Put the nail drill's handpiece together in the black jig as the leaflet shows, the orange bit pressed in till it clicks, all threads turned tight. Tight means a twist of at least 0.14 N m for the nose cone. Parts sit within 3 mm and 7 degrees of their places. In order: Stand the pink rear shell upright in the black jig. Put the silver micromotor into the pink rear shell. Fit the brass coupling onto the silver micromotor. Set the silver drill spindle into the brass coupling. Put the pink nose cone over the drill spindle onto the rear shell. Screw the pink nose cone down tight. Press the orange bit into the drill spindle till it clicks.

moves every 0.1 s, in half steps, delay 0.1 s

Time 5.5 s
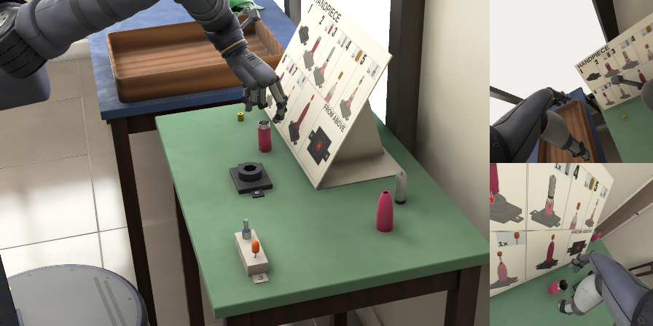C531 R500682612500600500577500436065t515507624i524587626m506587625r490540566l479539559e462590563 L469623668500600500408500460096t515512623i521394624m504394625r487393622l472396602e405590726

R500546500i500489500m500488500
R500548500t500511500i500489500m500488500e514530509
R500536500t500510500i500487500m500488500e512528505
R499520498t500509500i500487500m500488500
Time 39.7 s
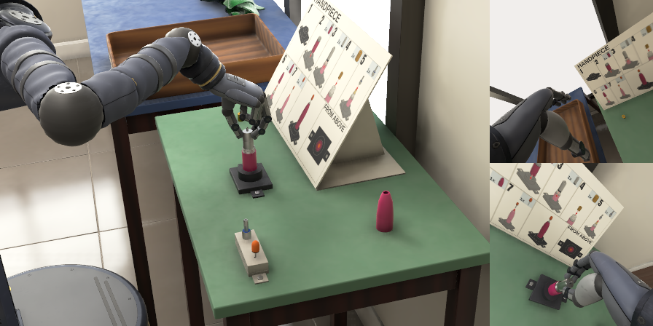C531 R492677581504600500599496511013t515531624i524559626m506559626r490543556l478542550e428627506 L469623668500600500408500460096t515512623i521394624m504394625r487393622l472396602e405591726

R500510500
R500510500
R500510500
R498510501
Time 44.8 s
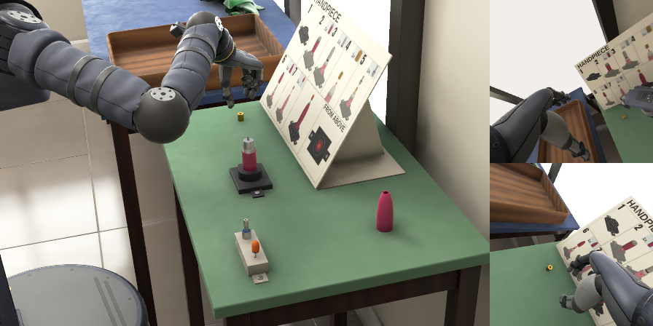C531 R487685637501600500563500577046t515516624i523577626m507577626r490540566l478539559e458645538 L469623668500600500408500460096t515512623i521394624m504394625r487393622l472396602e405591726

R495540550501464502500
R498532526500468500500
R498524510502476499500
R499510503503486501500
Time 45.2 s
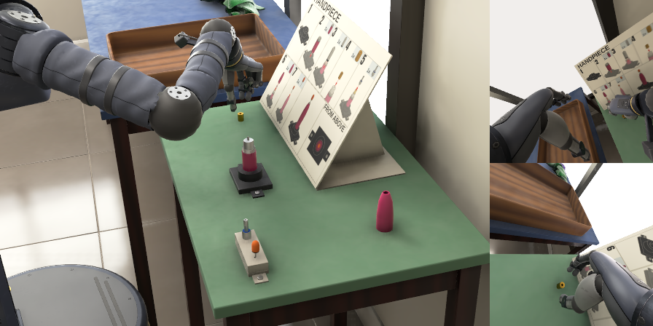C531 R486693648500600499541501591046t515516625i523577626m507577626r490540566l478539559e462649548 L469623668500600500408500460096t515512623i521394624m504394625r487393622l472396602e405591726

R499502498
hold
hold
hold
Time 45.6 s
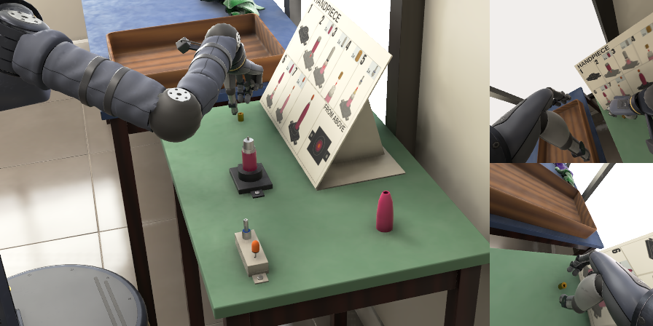C531 R486695649500600500535500594046t515516625i523577626m507577626r490540566l478539559e461650547 L469623668500600500408500460096t515512623i521394624m504394625r487393622l472396602e405591726

R502510499t500505500i500494500m500494500
R503522501499500498500t500512500i500487500m500488500
R501528502t500512500i500487500m500487500
R500528500t500512500i500486500m500487500
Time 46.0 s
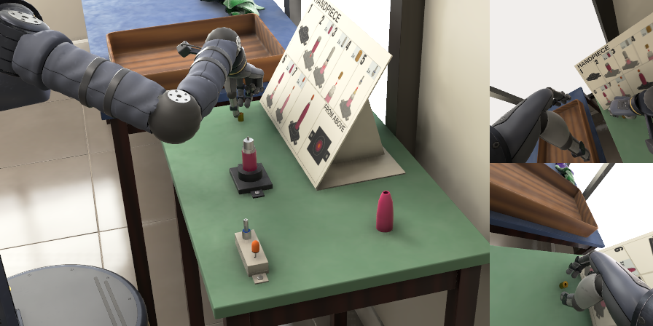C531 R486698649501600500535500594030t515523625i523569626m507569626r490540566l478539559e461651548 L469623668500600500408500460096t515512623i521394624m504394625r487393622l472396602e405591726

R500522500t500511500i500493500m500494500
R500514500t500504500i500494500m500494500
Rt500505499i500497499
Rt501504499i500496499m499496499
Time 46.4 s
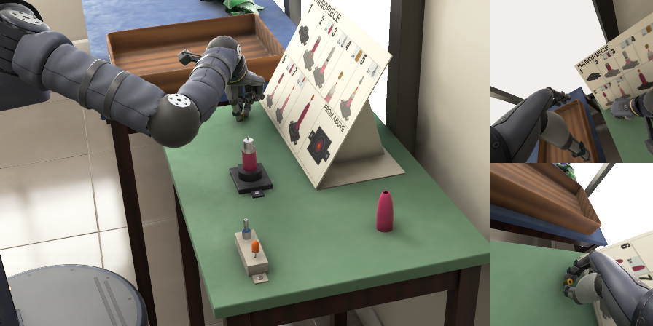C531 R486702649501600500535500594010t515534625i524559626m507559626r490540566l478539559e460653548 L469623668500600500408500460096t515512623i521394624m504394625r487393622l472396602e405591726

Rt501511496i499493497m499494497r500500497l501500498
Rt501514495i499491497m499493496
Rt501511496i499493498m500495497r500500497l501500497
Rt501510497m500495498r500500497
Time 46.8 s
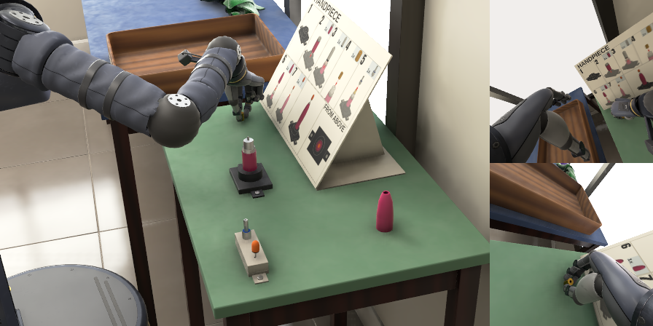C531 R486702649501600500535500594005t515537623i524556625m506556625r490540563l479539557e460653548 L469623668500600500408500460096t515512623i521394624m504394625r487393622l472396602e405591726

R500498500i498492497r500500497l500500498e503492501
R500486500500504500500r500500497l500500498
R500472496500510500500t501508498i498493498m500497499r500500497l500500498
R500452484500516500500t502507498i498495498m500498499l500501498
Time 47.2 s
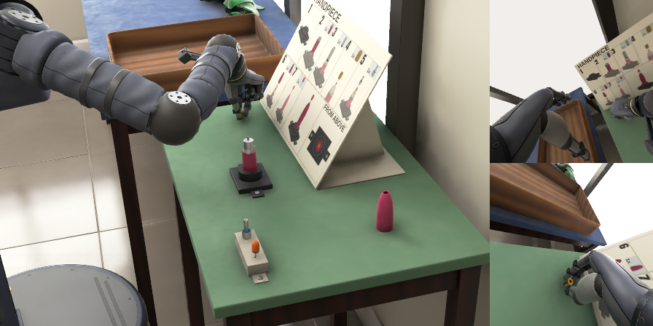C531 R486700648500600500537500593005t514536624i524556625m506555625r490540560l479540555e461652548 L469623668500600500408500460096t515512623i521394624m504394625r487393622l472396602e405591726

R503438467500520500500t502506498r500501498l500501498
R504434444500522500500t501505499i499496499m500499500
R507436424500524500500t501504499r499502499l500501499
R507444410498524501500
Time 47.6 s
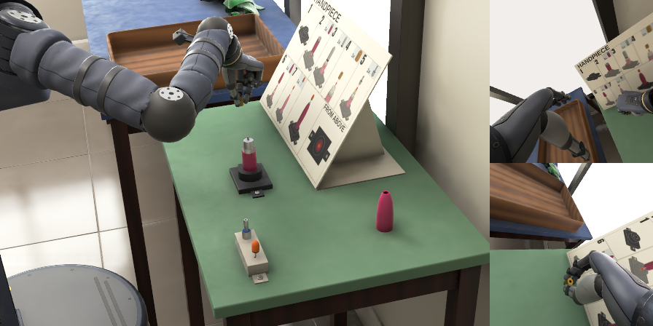C531 R487687639501600500551499586006t515536624i524556626m506556625r490541558l479541552e459647541 L469623668500600500408500460096t515512623i521394624m504394625r487393622l472396602e405591726

R505452404498522501500t501503499m500499499r500501501l500500501
R508460400500522500500t501502499i499496498m500500499
R507466399500522500500i499497499r500500502l501499502
R507472399498524501500t501502499i499498499r500499503l501499502
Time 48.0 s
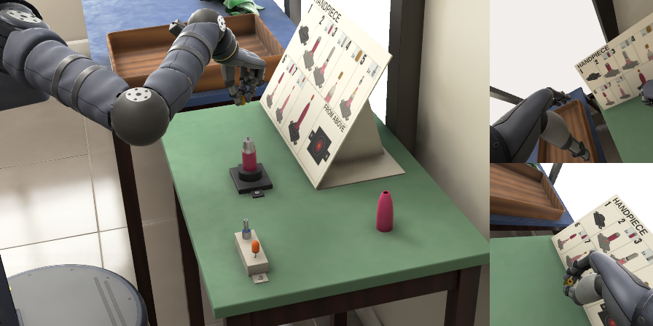C531 R489677618501600500565499576007t515535624i524556625m506556625r490542558l478541553e450639525 L469623668500600500408500460096t515512623i521394624m504394625r487393622l472396602e405591726

R509476398498524501500t501507499i499497499m500498500
R508480396500522500500t501511497i499494498m500496499r500500499l500501500
R509486398500522500500t501513496i498493497m500495498l500501498
R507492410500524500500t501510497m500496498r500501497
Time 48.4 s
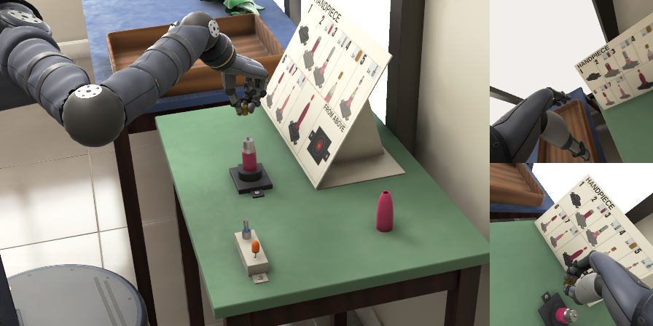C531 R491672595501600500578499563005t515536624i524556626m506556625r490541560l479541554e435630510 L469623668500600500408500460096t515512623i521394624m504394625r487393622l472396602e405591726

R505498429500522500500t501507498i498494498m500498499r500501497l500501498
R503506455498520501500t501505498i499495498
R503510476498516501500
R502508490500510500500t501505499i499496499
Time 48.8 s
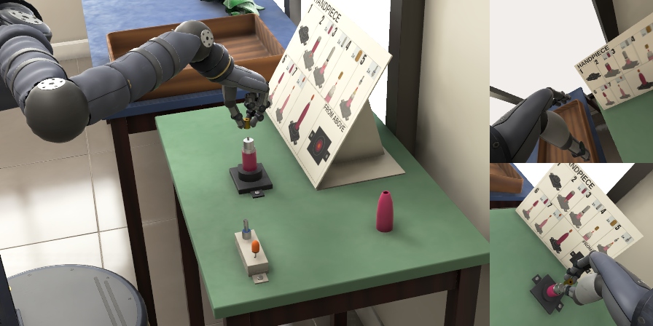C531 R491672582501600499587500550006t514535624i524556625m506556625r490542557l478542552e424624504 L469623668500600500408500460096t515512623i521394624m504394625r487393622l472396602e405591726

Rt502507498i499496499r500500501
Rt502510497i499494498m500497498r499500500
Rt502509498m500497499
Rt501507498i499494498r500501499l500500499
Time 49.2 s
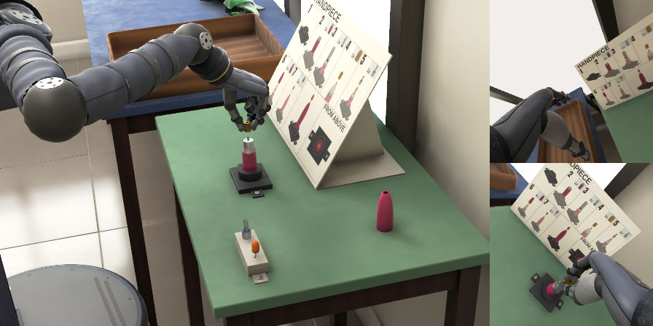C531 R492673581501600500588500547006t515536624i524556626m506556625r490542557l478542552e423623503 L469623668500600500408500460096t515512623i521394624m504394625r487393622l472396602e405591726

Rr500501499
Rt501506498i499495498m500498499
Rt501504499i499496499m500499500l501500501
Rt501503499i499497499r500499502l501499502
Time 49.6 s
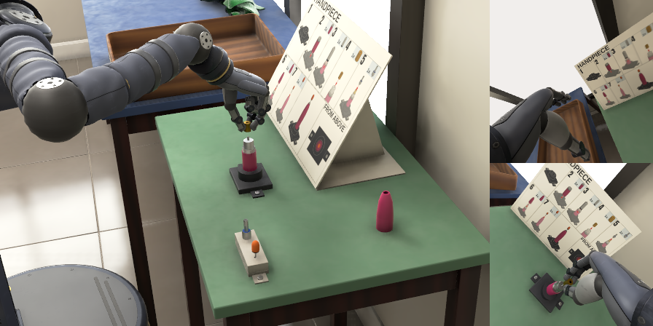C531 R492673581501600500588500547006t515535624i524556625m506556625r490543556l478542551e423623503 L469623668500600500408500460096t515512623i521394624m504394625r487393622l472396602e405591726

R500504500501500497500
R500510500503500496500t501502499i499498499m500499499r500499503l500499502
R499512498504500498500l500499502
R499510498504500498500t501505499i499497499r500499502
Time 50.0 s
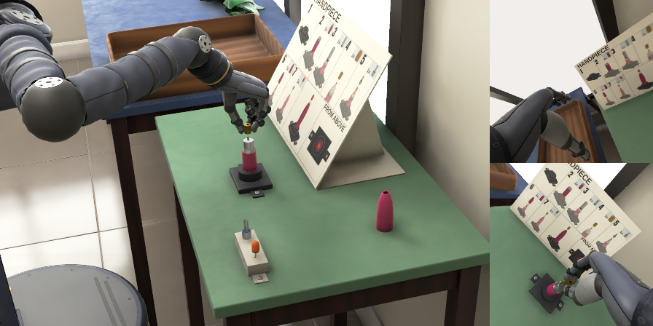C531 R492674581502600501588498547007t515534624i524556626m506556625r490542559l478541553e423623503 L469623668500600500408500460096t515512623i521394624m504394625r487393622l472396602e405591726

R499510498504500498500t501508498i499495498m500498499
R498510501t501512496i499493497m500496498r500500498l501501499
R500510500t501511497i499493498l501501498
R500510500r500501497
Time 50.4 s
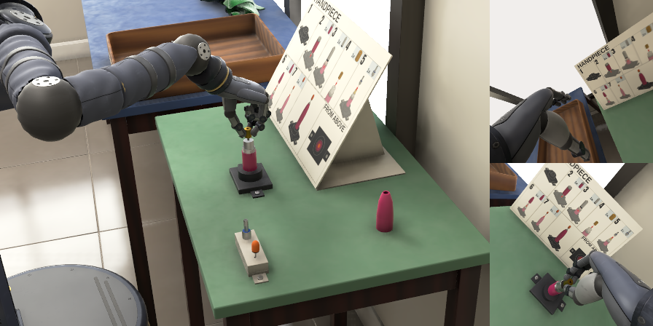C531 R492676581503600503588496547005t514536624i524556625m506556625r490541559l479540554e422622503 L469623668500600500408500460096t515512623i521394624m504394625r487393622l472396602e405591726

R500510500r500501498l500501498
R500510500t502508498i498494498m500497499r500501498
R500506500t502506498i498495498m500498499
Rt502504499i498496498m500499500
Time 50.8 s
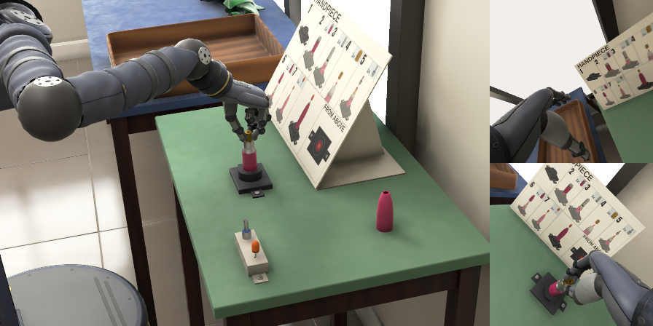C531 R492678581503600503588496547005t514536624i524555626m506556625r490543557l478542552e422622503 L469623668500600500408500460096t515512623i521394624m504394625r487393622l472396602e405591726

Rt501503499i499497499r500500501l500499501
Rr500499502l500499502
Rt501504499
Rt501502500i500499500m500499500r500500499l500501500
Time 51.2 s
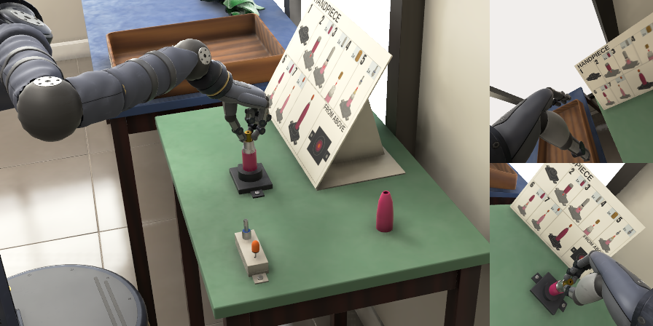C531 R492678581503600503588496547007t514535624i524556626m506557625r490542558l478541553e422622503 L469623668500600500408500460096t515512623i521394624m504394625r487393622l472396602e405591726

Rt500499500i500501500m500501500l500501499
Rt500498500i500502500m500502500
R500500500t500497500i500503500m500503500
Rt500496500i500504500m500504500
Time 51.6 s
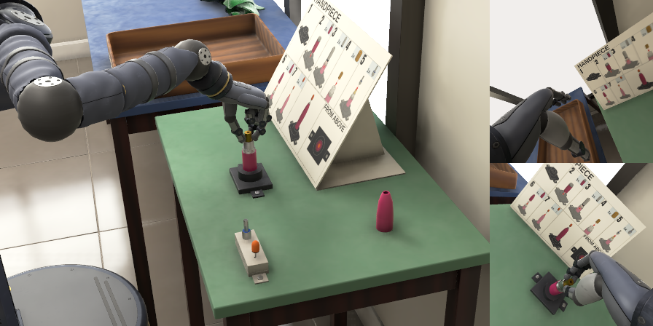C531 R492679581503600503588496547010t514533624i524557626m506558625r490542557l478542552e422622503 L469623668500600500408500460096t515512623i521394624m504394625r487393622l472396602e405591726

Rt500490500i500512500m500511500r500499502l500500501
Rt500483500i500519500m500518500r500497503l501497503
Rt501486500r500499506l501497504
Rm500509500l500499502
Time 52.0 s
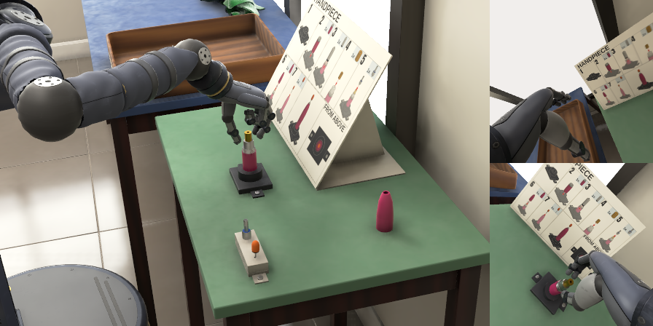C531 R492679581503600503588496547038t514520624i524573626m506573625r490540559l478540554e422622503 L469623668500600500408500460096t515512623i521394624m504394625r487393622l472396602e405591726

Rr500500503l500500502
Rr500500502
Rr500500502l501500502
Rr500500502
Rr500500502l500500502
Rl500500502
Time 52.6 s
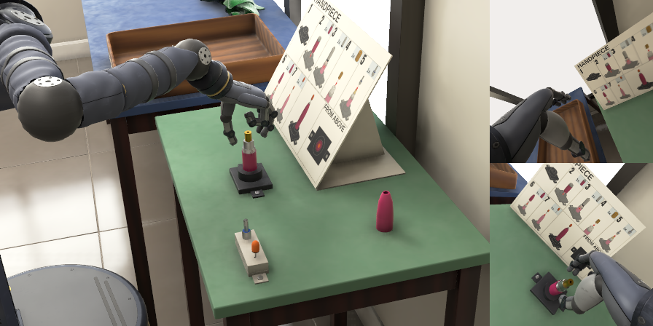C531 R492679581503600503588496547049t515515624i524578626m506578625r490540566l478539558e422622503 L469623668500600500408500460096t515512623i521394624m504394625r487393622l472396602e405591726

R500498500
R500496500
R500494500
R499482498
R497470495
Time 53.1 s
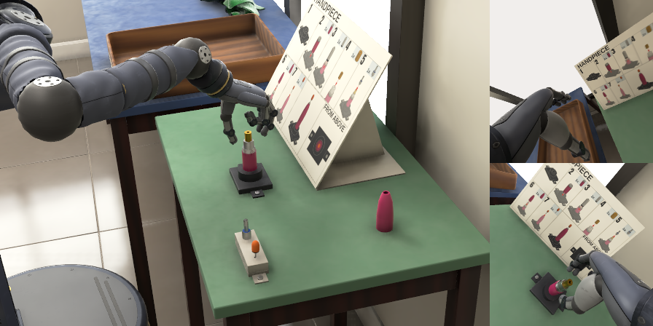C531 R492677580503600503588496547049t515515624i524578626m506578625r490540566l478539559e422622503 L469623668500600500408500460096t515512623i521394624m504394625r487393622l472396602e405591726

R497470470
R497476440e453480484
R498488420498498501500
R498498408
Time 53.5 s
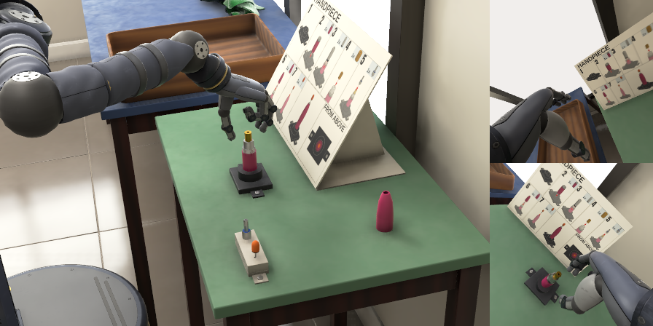C531 R491672572503600502588496547049t515515624i524578626m506578625r490540566l478539559e416619500 L469623668500600500408500460096t515512623i521394624m504394625r487393622l472396602e405591726

R498506403
R497508406499500503500
R497512406
R497514406498500501500
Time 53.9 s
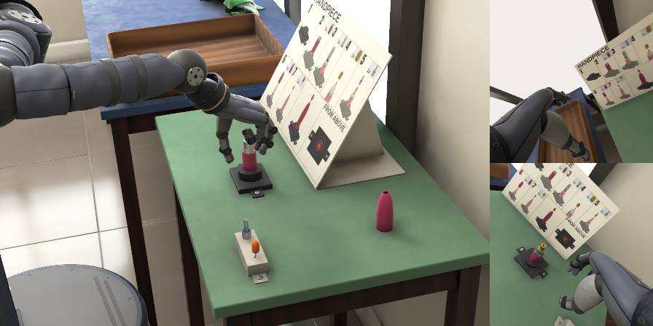C531 R491673551502600502588498548049t515515624i524578626m506578625r490540566l478539559e403613498 L469623668500600500408500460096t515512623i521394624m504394625r487393622l472396602e405591726

R497520406e466502496
R497524409498498501500
R497528422
R499530439496500502500
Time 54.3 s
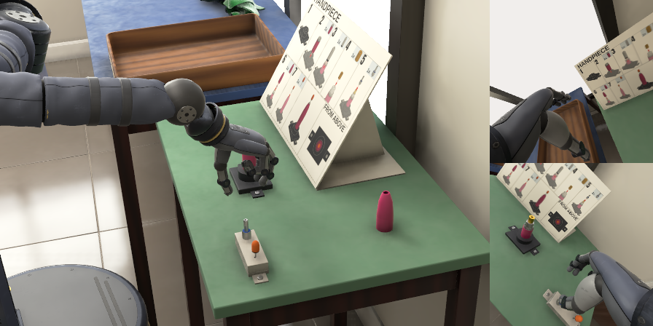C531 R490678531501600501588498548049t515515624i524578626m506578625r490540566l478539559e395613497 L469623668500600500408500460096t515512623i521394624m504394625r487393622l472396602e405591726

R501526463
R500522487498498501500
R499514498
R500504500
